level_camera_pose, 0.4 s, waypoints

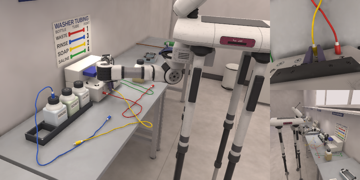R -139 762 1518, 15 99 -6, -41 1 -91, 16. Base. Camera 823, 2 45 89, 100 -4 0
R465691629515599494459501409016 B500500500

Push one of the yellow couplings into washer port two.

R461691631514599494459501409000
